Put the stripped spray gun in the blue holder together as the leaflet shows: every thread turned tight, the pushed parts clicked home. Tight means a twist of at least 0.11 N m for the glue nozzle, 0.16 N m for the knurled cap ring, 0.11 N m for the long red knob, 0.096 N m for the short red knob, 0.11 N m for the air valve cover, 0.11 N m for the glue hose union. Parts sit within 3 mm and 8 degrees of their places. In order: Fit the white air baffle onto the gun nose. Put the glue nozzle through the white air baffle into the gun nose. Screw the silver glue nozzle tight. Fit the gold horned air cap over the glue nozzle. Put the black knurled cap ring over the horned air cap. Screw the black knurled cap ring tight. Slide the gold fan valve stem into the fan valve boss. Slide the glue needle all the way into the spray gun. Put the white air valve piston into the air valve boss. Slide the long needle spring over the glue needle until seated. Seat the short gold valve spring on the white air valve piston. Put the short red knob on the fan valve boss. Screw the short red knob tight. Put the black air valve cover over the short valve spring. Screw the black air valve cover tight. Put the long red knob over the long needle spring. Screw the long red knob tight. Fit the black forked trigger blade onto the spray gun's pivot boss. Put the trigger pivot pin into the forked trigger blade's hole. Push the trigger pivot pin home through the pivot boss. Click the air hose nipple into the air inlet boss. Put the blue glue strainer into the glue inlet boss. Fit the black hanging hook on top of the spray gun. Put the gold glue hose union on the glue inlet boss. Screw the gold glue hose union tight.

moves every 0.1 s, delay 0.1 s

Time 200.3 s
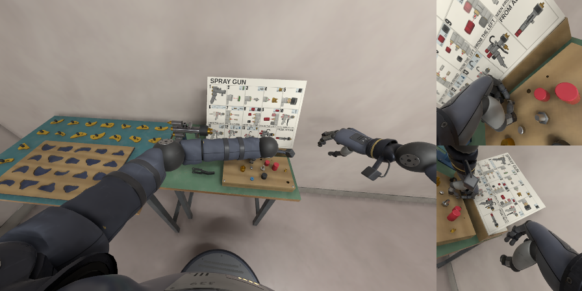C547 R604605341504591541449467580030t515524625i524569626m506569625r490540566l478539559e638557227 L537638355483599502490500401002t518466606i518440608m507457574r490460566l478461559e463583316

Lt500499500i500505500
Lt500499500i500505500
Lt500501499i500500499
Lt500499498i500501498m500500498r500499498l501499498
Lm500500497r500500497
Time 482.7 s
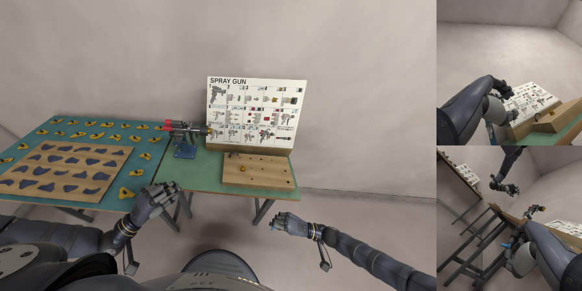C547 R557676292432566533433426509003t518533606i519558608m507544568r490542560l479540555e621602230 L465613301573527563482596480030t515475625i524430625m506431626r490460566l479461559e366570265

R500480500499500501500 L488492523502497503500
R500471500499503505500 L485490526503496503500
R499465500498506510500 L484490526503496503500
R495458502496509516500 L484490526504496504500
R491453504495511521500 L484489526505497504500
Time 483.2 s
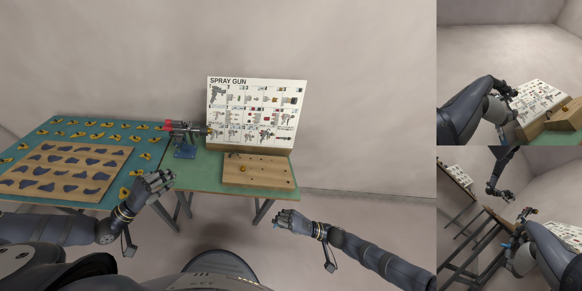C547 R557664292429561534439422513003t518533606i519558608m507544568r490542560l479540555e625596226 L459609312568528567478596483030t515475625i524430625m506431626r490460566l479461559e365565263

R486452506493512523500t500501500i500496497m500500499 L484489526506497506500
R481454509492512522500t500502500r500500499l500500499 L483490525506497507500
R477457512491512521500m500500498r500501498l500501498 L482491523507497507500
R473459514490512521500t500503499i501496498m500500497r500501497 L483491522508498508500
R469462517489511521500t500504498l500501498 L484493520507498509500
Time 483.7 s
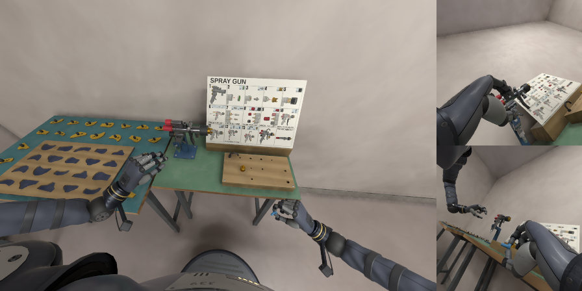C547 R548638297418536545478409534003t518533607i519557607m507544567r490542559l479540554e626594219 L449604327562527574468595492030t515475625i524430625m506431626r490460566l479461559e363559260

R467466520488510520500m500501498r500501498 L486494518507498509500
R465471522487509520500 L486496517507498509500
R462474524487508520500 L485496517507499510500
R461479527486506519500 L486497516507499510500
R460483529486505519500 L486499514507499510500
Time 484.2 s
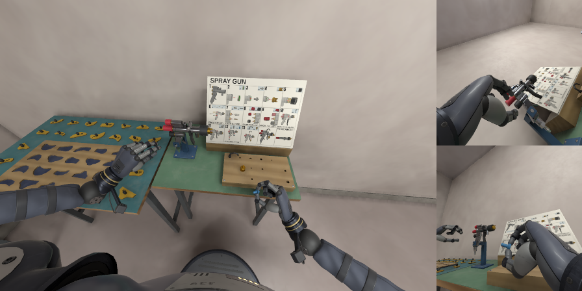C547 R527618310417514554524421557003t518533607i519557607m507545564r490543557l478541552e610613216 L440600338554527580450587505030t515475625i524430625m506431626r490460566l479460559e363556257

R459486531486504520500e442542506 L487499513507499510500
R459490533486503520500e436538509 L489499512506499509500
R460494534487501520500e432532512 L493499508
R460496535488500520500 L497499503501500502500
R460498536489499521500
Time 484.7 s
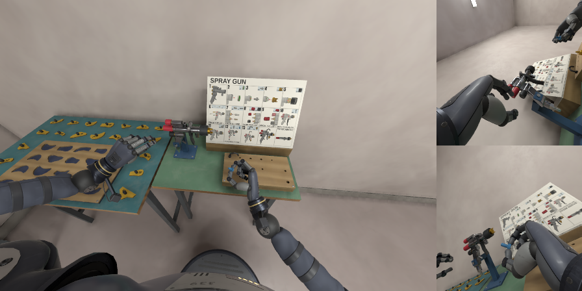C547 R508612326417498556549449571003t518533607i519557607m507545564r490543557l478541552e583629220 L435600344549526583439578512030t515475625i524430625m506431626r490460566l479460559e363556257

R460500537490498522500
R462500536491498523500
R465500534492498522500
R470499529494498520500
R474498525496498518500e481493536
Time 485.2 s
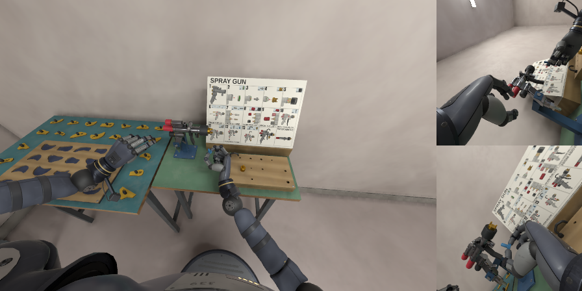C547 R487610345421473555560486579003t518533607i519557607m507545564r490543557l478541552e556634237 L434600344549526583438578512030t515475625i524430625m506431626r490460566l479460559e363556257

R479497520498498515500e489492535
R484497516498499510500t500502498i500497499e492492529
R489497511499500505500i500498500m500499501r500499501e495494519 L501500500
R494497507t500501499m500499502r500499502l501499502e498496512
R497499503m500499503r500499503e501497507
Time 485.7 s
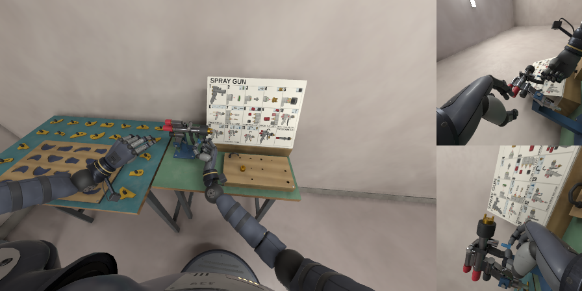C547 R477608356429456554559504581003t518534606i518558608m507545564r490543557l478541552e550630254 L435600344549526583438578512030t515475625i524430625m506431626r490460566l479460559e363556257

Re503498505
Rm500500502l500500501
hold
hold
R500499499500500502500
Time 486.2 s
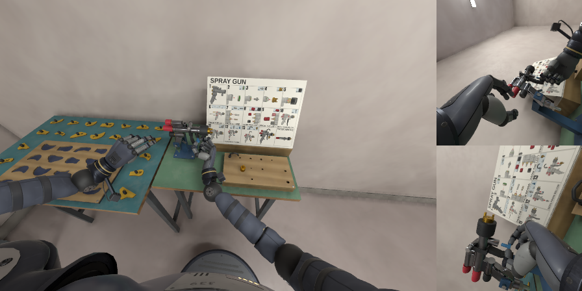C547 R476608357428456555559504581003t518533606i518558608m507544567r490542560l479541554e550629256 L435600344549526583438578512030t515475625i524430625m506431626r490460566l479460559e363556257

R500498499500500504500e503498505
R500498499e505498507
R501498500e505498506
R501497500e505498505
R500497500e504498505
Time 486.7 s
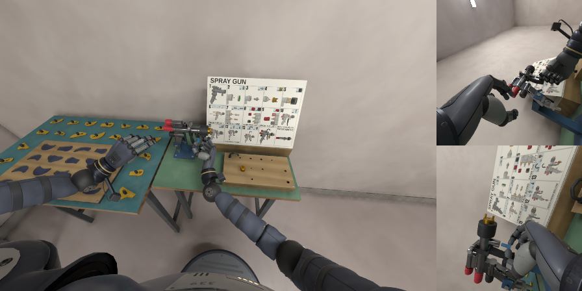C547 R477607356430454555559506581003t518533606i518558608m507544567r490542560l479541554e552629258 L435600344549526583438578512030t515475625i524430625m506431626r490460566l479460559e363556257

R499497500e504498505
R500497500e504498505
R500497500
R500498500
R500498500
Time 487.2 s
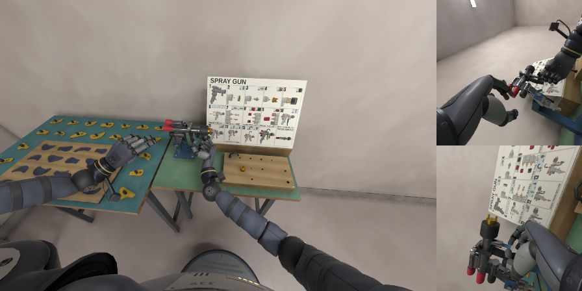C547 R476605356430454555559506581003t518533606i518558608m507544567r490542560l479541554e554628261 L435600344549526583438578512030t515475625i524430625m506431626r490460566l479460559e363556257

hold
hold
hold
R501499500
R500497500
R500496500
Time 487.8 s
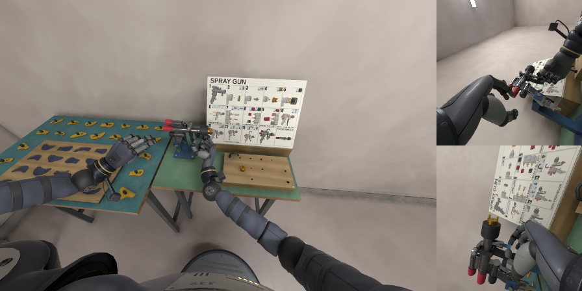C547 R477605356430454555559506581003t518533606i518558608m507544567r490542560l479541554e554628261 L435600344549526583438578512030t515475625i524430625m506431626r490460566l479460559e363556257

R500496500
R500496500
R500496500
hold
hold
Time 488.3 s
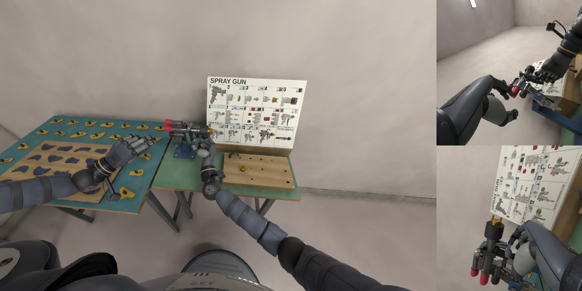C547 R476603356430454555559506581003t518533606i518558608m507544567r490542560l479541554e553628260 L435600344549526583438578512030t515475625i524430625m506431626r490460566l479460559e363556257

hold
Rt500503499i501494497m500500501r500499501l500500501
Rt500506497i502491494m500500499r499500500l501500500
Rt500509496i502489493m500500498r499500498l500500499
Ri502490494m500500497l500501498
R501498499t501510495i502490495m500500497r500501497
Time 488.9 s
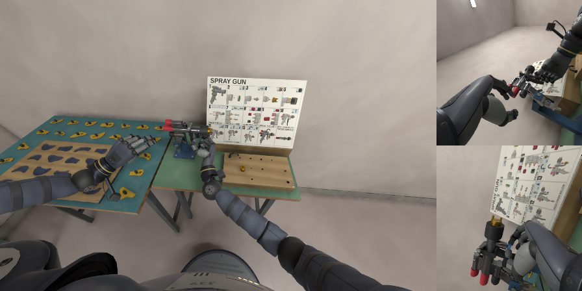C547 R476603356430454555559506581002t517534606i519557607m507544566r490542559l478541554e553628260 L435600344549526583438578512030t515475625i524430625m506431626r490460566l479460559e363556257

R501496499m500501498l500501498
R500495500t502511495i502489494m500501498r500501498
R500494500t502513494i503487493
R500494500t502515492i503485491
R500492500t504517490i504483489
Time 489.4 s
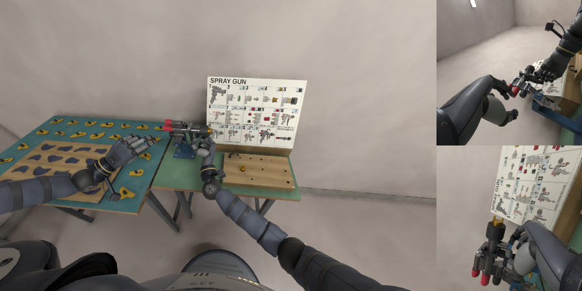C547 R476602356430454555559506581002t516534606i518557607m507545563r490543556l478542551e553628260 L435600344549526583438578512030t515475625i524430625m506431626r490460566l479460559e363556257

R500491499t504519489i504481488
R501491499t506521488i505480486
hold
R501492499t506520488
hold
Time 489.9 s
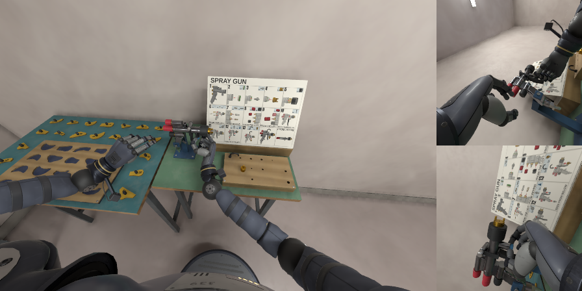C547 R477601356430454555559507581001t514535605i519557607m507545563r490543556l478542551e554628259 L435600344549526583438578512030t515475625i524430625m506431626r490460566l479460559e363556256

hold
hold
R501494499t506518489i504481488
R501496500t506514493i503485492r500501499l500500499
R501497500t505511495i502488494
R501498500t505509496i502489495
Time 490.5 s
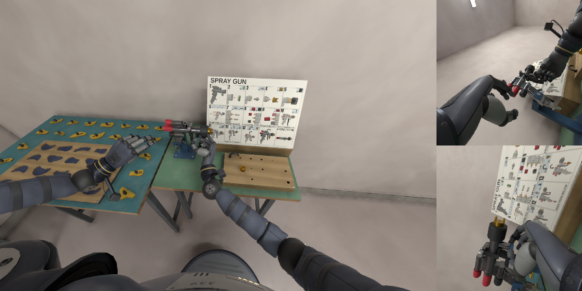C547 R477601356430454555559506581000t513536605i519557607m507545563r490543556l478542551e554628259 L435600344549526583438578512030t515475625i524430625m506431626r490460566l479460559e363556257

R502499501t504507497i500490495
R502501500t504506497i498491494
R502502501t505506498i501492495
R501504501t505505498
R501504501t504505498i501493496
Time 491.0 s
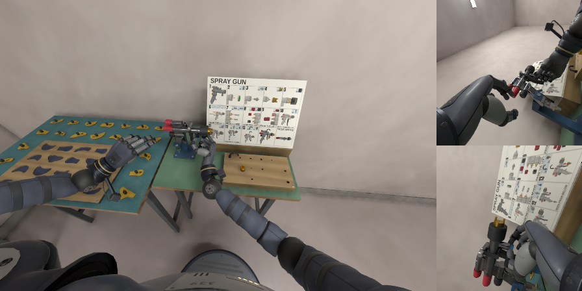C547 R477601357430453554559506581001t514535605i519557608m507545563r490543555l478542550e553628260 L435600344549526583438578512030t515475625i524430625m506431626r490460566l479461559e363556257

R501504501
hold
R501503501t502505498
Ri501494496
hold
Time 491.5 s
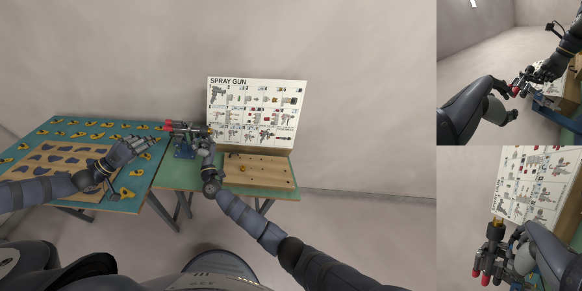C547 R477602357430453554559506581002t516534606i519557608m507545563r490543555l478542550e553628260 L435600344549526583438578512030t515475625i524430625m506431626r490460566l479460559e363556257

hold
R501503501
hold
R501503501t501505497
R502504501
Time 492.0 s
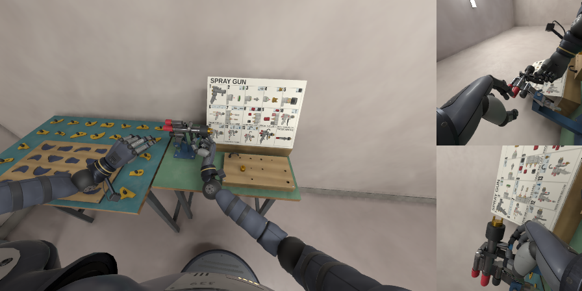C547 R477602357430454554559506581003t516534606i518557608m507545563r490543555l478542550e553628260 L435600344549526583438578512030t515475625i524430625m506431626r490460566l479460559e363556257

R502504502
R502503503
R503502503
R504503503t501504498i501496498
Rt500501499i500499499
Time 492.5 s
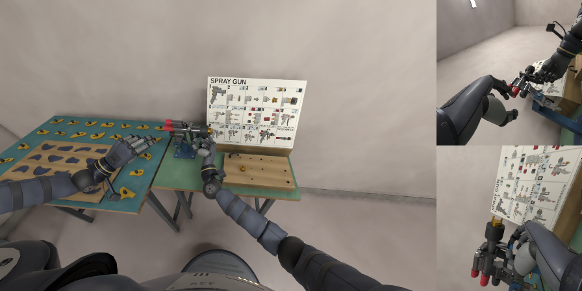C547 R477602357430454554559506581002t515534606i519557608m507545563r490543555l478542550e554628261 L435600344549526583438578512030t515475625i524430625m506431626r490460566l479460559e363556257

R503503504t501499500i500501500
R503502503t501498500i500502500
Rt501498500i500503500
Rt501499499
hold
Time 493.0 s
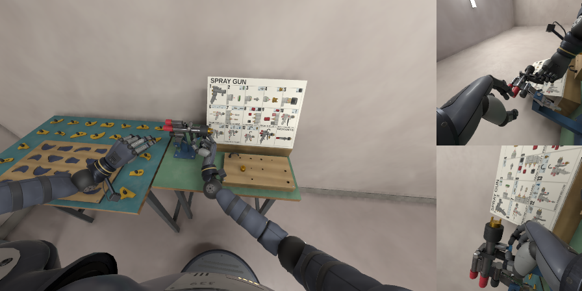C547 R477603357430454554559506581007t515530607i519559608m507545563r490543555l478542550e554628261 L435600344549526583438578512030t515475625i524430625m506431626r490460566l479460559e363556257

hold
Rt501501499
hold
Rt501501499
hold
hold
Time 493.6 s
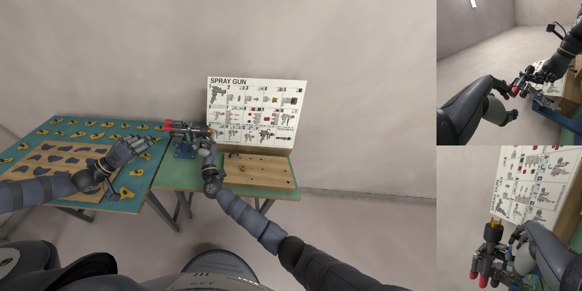C547 R477603358430454554559506581008t515530607i519560608m507545563r490543555l478542550e554628261 L435600344549526583438578512030t515475625i524430625m506431626r490460566l479460559e363556257

Rt501502499
hold
R502502501499500501500
R502502502497500502500
R502502502494500503500t501501498e500501498
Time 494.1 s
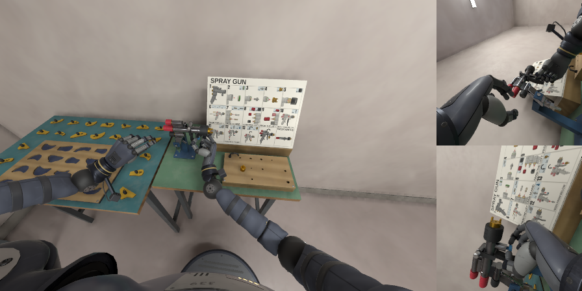C547 R477603358431453555559507581007t515531607i519560608m507545563r490543555l478542550e553628260 L435600344549526583438578512030t515475625i524430625m506431626r490460566l479460559e363556257

R502502501493500505500
R502503501492500505500e501500499
R502503501491500506500e503499502
R502503501491500506500e504499504
R502503501491500506500
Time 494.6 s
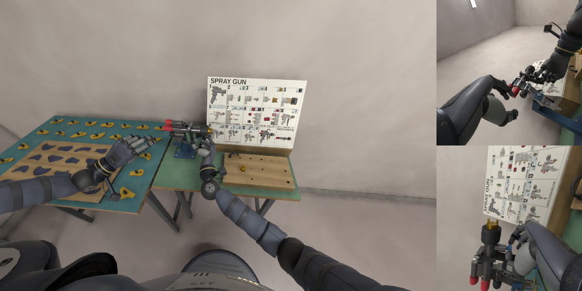C547 R477603358434454560557522579007t516530606i519560608m507545563r490543555l478542550e553628260 L435600344549526583438578512030t515475625i524430625m506431626r490460566l479460559e363556257

R502503501491500506500t501502500e501499501
R501503501491500506500e504497505
R502503501492500505500
R502503501493500504500t501501499
R502503501494500503500
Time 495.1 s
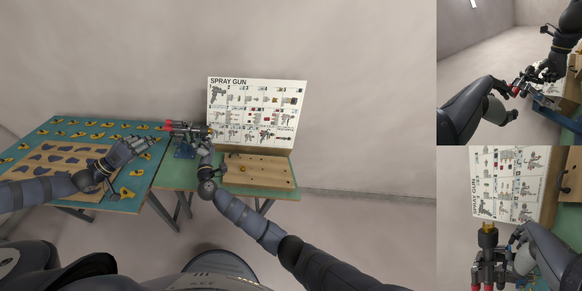C547 R477604358440457567554541574007t515531607i519560608m507545563r490543555l478542550e553628261 L435600344549526583438578512030t515475625i524430625m506431626r490460566l479460559e363556257

R502502502496500502500
hold
R503502502499500501500
hold
hold
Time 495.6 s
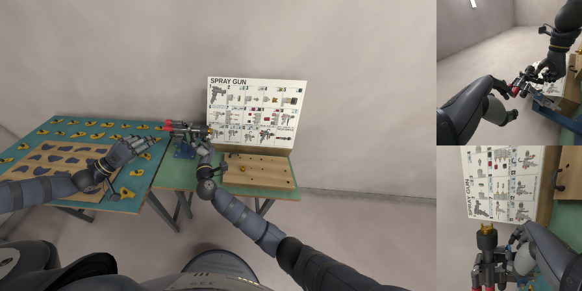C547 R477604358441458569552546572007t515531606i519560608m507545563r490543555l478542550e552628260 L435600344549526583438578512030t515475625i524430625m506431626r490460566l479460559e363556257

R502503501497500501500e504498505
R502504501495500503500e505498507
R502504502495500503500e504498506
R502504501494500503500e503498504
R502504501495500503500t501501499e502499502
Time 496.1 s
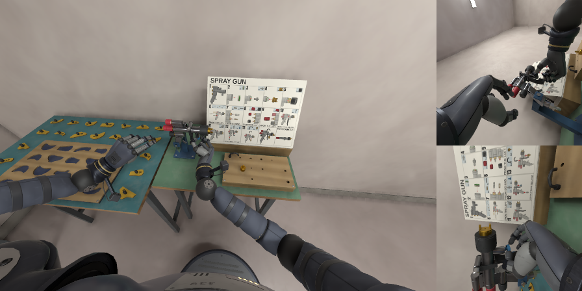C547 R477604358443460572550552569007t516531606i519560608m507545563r490543555l478542550e554627263 L435600344549526583438578512030t515475625i524430625m506431626r490460566l479460559e363556257

R502504502496500502500
hold
Rt501501499
hold
Rt502502499i500499499m499498511r500497511l501497509
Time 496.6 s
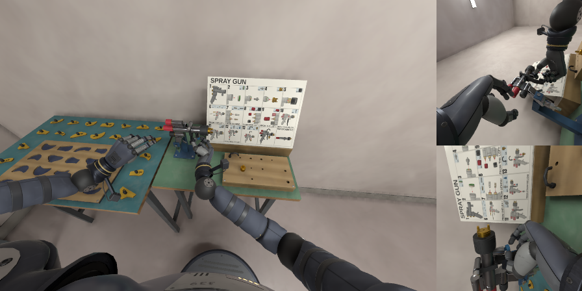C547 R477605358444462573549556567007t516530606i519560608m507545563r490543555l478542550e553627263 L435600344549526583438578512030t515475625i524430625m506431626r490460566l479460559e363556257

Rt502504498i500496498m500498510r500497509l501497508
Rt502508497i501494497m500500505r500499504l501499504
Rt502509496i501493497m500500497r500500497l501501498
Rm500500497r500500497
Rt502509496i500496499m500500497r500500497l501501498
